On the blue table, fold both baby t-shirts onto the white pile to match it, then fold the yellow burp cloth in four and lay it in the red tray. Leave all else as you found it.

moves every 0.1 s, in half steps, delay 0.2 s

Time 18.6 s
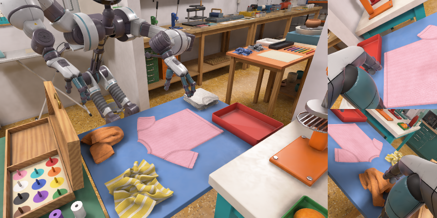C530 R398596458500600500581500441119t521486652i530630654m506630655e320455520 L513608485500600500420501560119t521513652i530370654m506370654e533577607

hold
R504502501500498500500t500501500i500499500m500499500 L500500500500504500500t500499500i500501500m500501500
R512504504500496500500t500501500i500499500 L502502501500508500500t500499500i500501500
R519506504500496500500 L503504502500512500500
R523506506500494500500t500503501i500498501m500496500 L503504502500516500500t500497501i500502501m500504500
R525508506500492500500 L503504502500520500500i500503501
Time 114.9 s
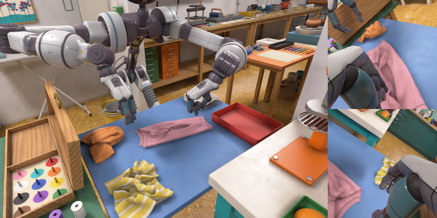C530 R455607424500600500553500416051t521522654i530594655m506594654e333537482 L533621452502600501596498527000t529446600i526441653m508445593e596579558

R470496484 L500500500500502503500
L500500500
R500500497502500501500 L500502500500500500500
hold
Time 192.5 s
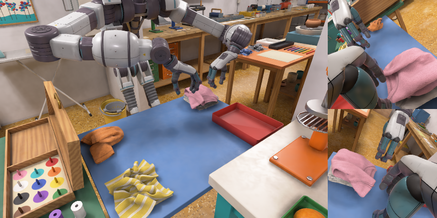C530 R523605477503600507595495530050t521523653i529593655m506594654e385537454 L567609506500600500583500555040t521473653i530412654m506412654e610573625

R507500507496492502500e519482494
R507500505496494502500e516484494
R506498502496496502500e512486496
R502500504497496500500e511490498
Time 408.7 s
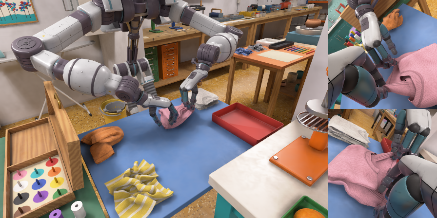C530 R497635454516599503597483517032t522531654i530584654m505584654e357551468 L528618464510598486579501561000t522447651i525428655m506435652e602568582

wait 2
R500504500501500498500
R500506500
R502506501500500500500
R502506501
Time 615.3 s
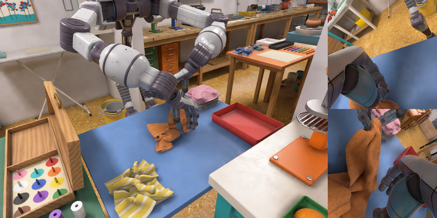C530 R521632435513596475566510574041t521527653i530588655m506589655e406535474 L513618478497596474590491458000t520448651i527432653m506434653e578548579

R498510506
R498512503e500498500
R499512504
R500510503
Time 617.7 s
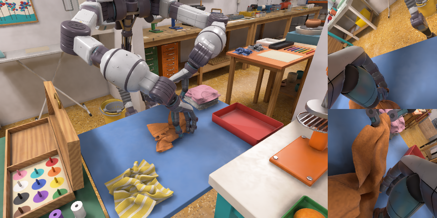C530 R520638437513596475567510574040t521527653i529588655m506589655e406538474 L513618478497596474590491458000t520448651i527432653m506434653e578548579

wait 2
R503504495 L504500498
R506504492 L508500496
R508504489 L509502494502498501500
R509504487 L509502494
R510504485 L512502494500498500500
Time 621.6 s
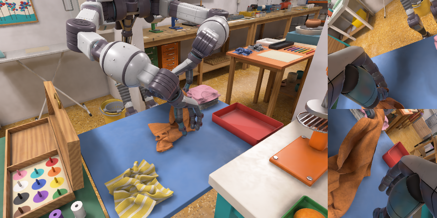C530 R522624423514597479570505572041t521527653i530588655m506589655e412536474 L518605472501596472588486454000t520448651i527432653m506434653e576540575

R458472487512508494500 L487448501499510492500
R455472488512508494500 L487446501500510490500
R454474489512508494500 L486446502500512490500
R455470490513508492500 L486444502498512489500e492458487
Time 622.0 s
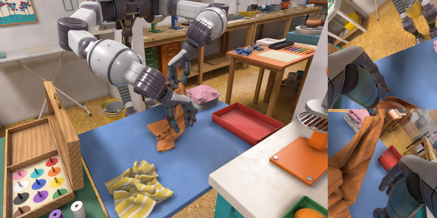C530 R515617421517598487573496568041t521527653i530588655m506589655e404534473 L516594472505595470583480448000t520448651i527432653m506434653e575532572

R455468490513508492500 L486440502498512489500e491454489
R459468496512508494500 L486442502500512490500e489456488
R464466499512508494500 L486442502499512492500e489458488
R469466502513506495500e462508505 L486444502499510492500e490462490
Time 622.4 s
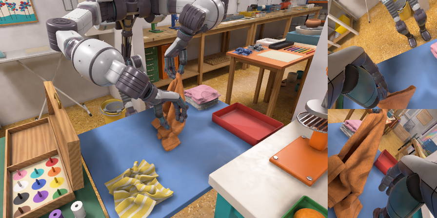C530 R506612419521597493577488563041t521527653i530588655m506589655e394534473 L513583473509595469577474442000t520448651i527432653m506434653e574524569

R474460502513506495500 L486444502499510492500m501509496e489462492
R478462507512504496500 L487446501499508494500e489464492
R477460508510502497500 L489448502499508494500
R479456509510502497500 L489446502499508494500
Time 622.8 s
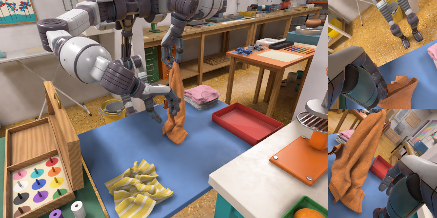C530 R498603419526597502580478556041t521527653i530588655m506589655e385534474 L510569473513593466569467436000t520448651i527432653m506434653e571515567

R478458511511502498500e472500505 L488448504499506494500
R478460511511502498500e471508506 L489448502498506496500
R480460511510502497500 L489452502498506496500
R480458511510502497500 L489452502499506494500e490466498
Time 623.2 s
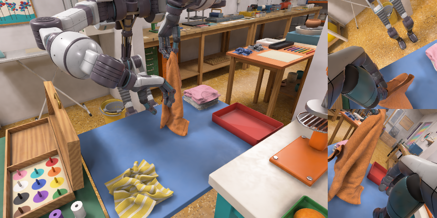C530 R494594421528596508580472553041t521527653i530588655m506589655e379532475 L508558474514592465565464433000t520448651i527432653m506434653e569508566

R482458512510502497500 L489454502499506494500e488466496
R482462515508502499500 L490456503499506494500e488470496
R482464515508502499500 L490460503500506497500e489476495
R486464512507502497500 L492462501500506497500e491476499
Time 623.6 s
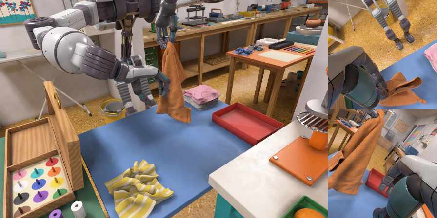C530 R490585424530594514580467549041t521527653i530588655m506589655e373531475 L505548474516591463560461430000t520448651i527432653m506434653e567502565

R486470512508502499500 L492466501500506497500
R489466512507502497500 L492466501498504496500
R489472512507500497500 L493472503500504497500
R490476510506500499500 L494476501500504497500
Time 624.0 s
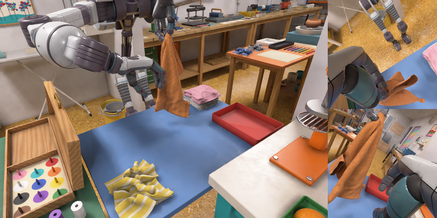C530 R486577427532593518581464546041t521527653i530588655m506589655e368529477 L503539475516591461556459428000t520448651i527432653m506434653e565497564

R494480508 L496478499
R498488506503502500500 L497488500
hold
hold
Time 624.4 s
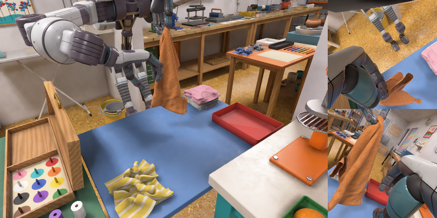C530 R484572429532592521581461544041t521527653i530588655m506589655e365528477 L502534475517590460554458427000t520448651i527432653m506434653e563494563

hold
hold
hold
hold
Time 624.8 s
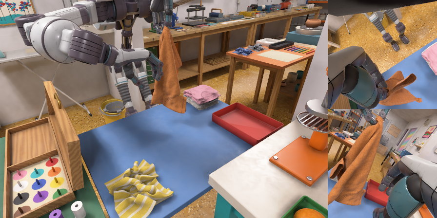C530 R485571430533592522581461543041t521527653i530588655m506589655e364528477 L502534475517590461554458427000t520448651i527432653m506434653e563494563

hold
hold
hold
hold
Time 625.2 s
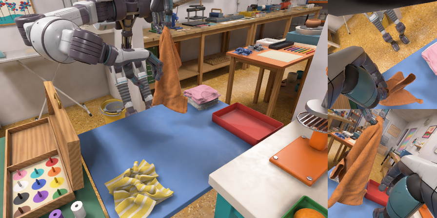C530 R484571430533592522581461543041t521527653i530588655m506589655e365528477 L502533475517590461554458427000t520448651i527432653m506434653e563494563

hold
hold
hold
hold
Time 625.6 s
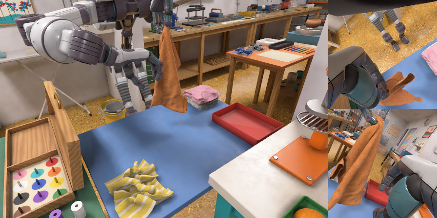C530 R485571430533592522581461543041t521527653i530588655m506589655e365528477 L502534475517590461554458427000t520448651i527432653m506434653e563494563

hold
hold
hold
hold
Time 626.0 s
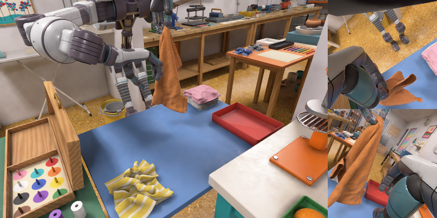C530 R485571430533592522581461543041t521527653i530588655m506589655e365528477 L502534475517590461554458427000t520448651i527432653m506434653e563494563

hold
hold
hold
hold
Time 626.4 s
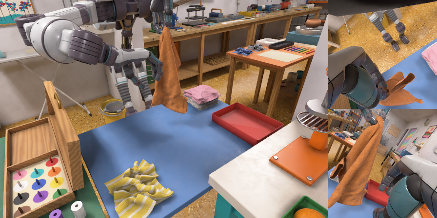C530 R485571430533592522581461543041t521527653i530588655m506589655e365528477 L502534475517590461554458427000t520448651i527432653m506434653e563494563

hold
hold
hold
hold
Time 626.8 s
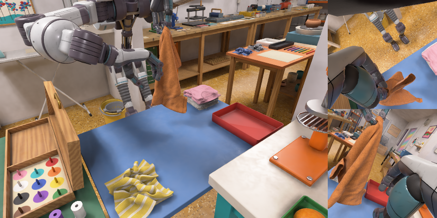C530 R485571430533592522581461543041t521527653i530588655m506589655e365528477 L502534475517590461554458427000t520448651i527432653m506434653e563494563

L500500500498506499500
L499500502498512499500
L499500502497514500500e504496505
L497500500496516499500
L497498500496518499500
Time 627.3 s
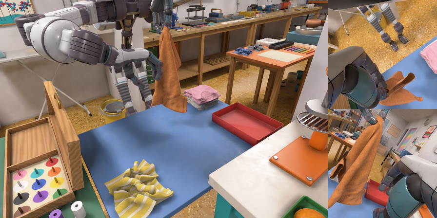C530 R485571430533592522581461543041t521527653i530588655m506589655e365528477 L502534475516590459550457425000t520448651i527432653m506434653e563494563

L497500500496520499500
L499500502496522499500
L499502502496524499500
L497500500494526501500
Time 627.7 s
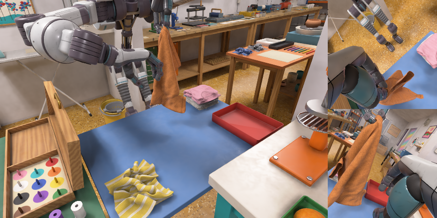C530 R484571430533592522581461543041t521527653i530588655m506589655e365528477 L501533475510589455540455420000t520448651i527432653m506434653e564494564

L496500502494526501500
L496500502496528499500e505498506
L497500500494528498500
L497498500493528500500
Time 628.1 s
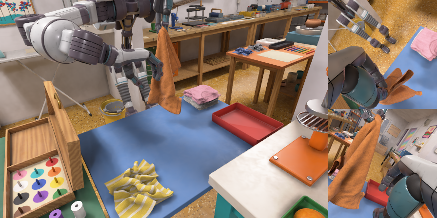C530 R485571430533592522581461543041t521527653i530588655m506589655e365528477 L500534475501587450525452416000t520448651i527432653m506434653e565496565

L497500500494528501500
L497500500496528499500
L497502500494528498500
L497500500493528500500e507504505
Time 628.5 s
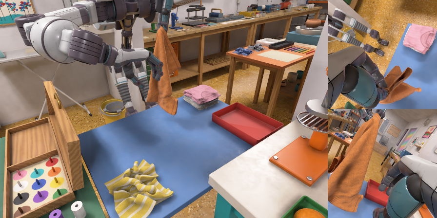C530 R484571430533592522581461543041t521527653i530588655m506589655e364528477 L499533475490585447507448415000t520448651i527432653m506434653e566496565

L497500500494528501500
L497500500496526499500
L497502500496524499500
L497500500496522499500e507500507
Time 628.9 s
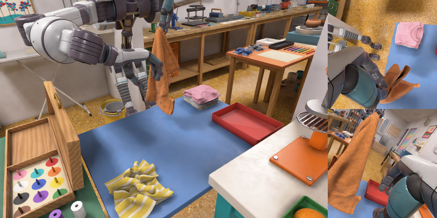C530 R484571430533592522581461543041t521527653i530588655m506589655e365528477 L498533475479582447489444418000t520448651i527432653m506434653e567497566

L497500500494522501500
L498500499496520499500
L498502499496516499500
L498500499496514499500t505472487
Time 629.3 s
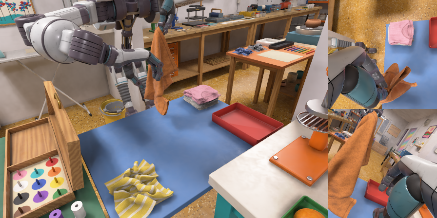C530 R485571430533592522581461543041t521527653i530588655m506589655e365528477 L497533475470581449475442423000t520448651i527432653m506434653e568498567

L498500499497512500500
hold
L499500502500502500500
L499498502
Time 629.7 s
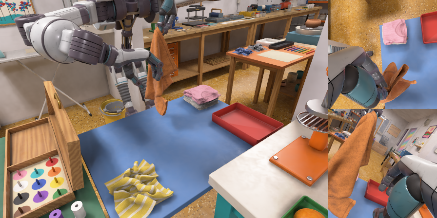C530 R485571430533592522581461543041t521527653i530588655m506589655e365528477 L496534475465579450466440428000t521448651i527432653m506434653e569499567

hold
hold
hold
hold
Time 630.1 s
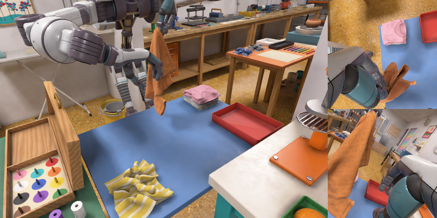C530 R484571430533592522581461543041t521527653i530588655m506589655e365528477 L496533475465579451465440428000t521448651i527432653m506434653e569499567

hold
L500500500
hold
hold
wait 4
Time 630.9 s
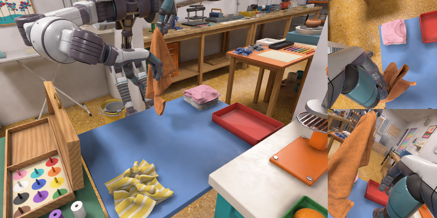C530 R485571430533592522581461543041t521527653i530588655m506589655e365528477 L496534475465579451466440428000t521448651i527432653m506434653e569499567

hold
hold
hold
hold
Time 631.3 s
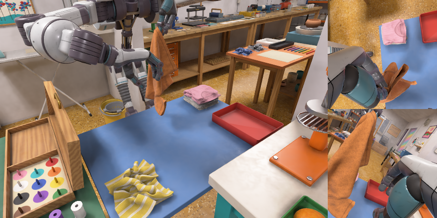C530 R485571430533592522581461543041t521527653i530588655m506589655e365528477 L496534475465579451466440428000t521448651i527432653m506434653e569499567

R508498503502496501500
R516498509505494503500i500501500
R525498513507492505500
R528498515508490506500t500499500m500501500
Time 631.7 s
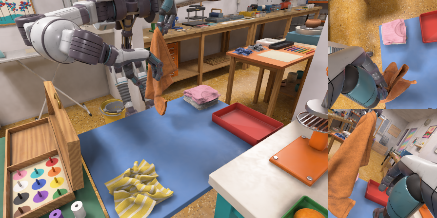C530 R485571430532592523581461544041t521527653i530588655m506589655e365528477 L496534475465579451466440428000t521448651i527432653m506434653e569499567

R532496517507488507500e549512490
R535496520509488509500i500501500m500502500e553518491
R537496521510486507500t500499500
R540496523511486508500t500498500i500502500m500502500
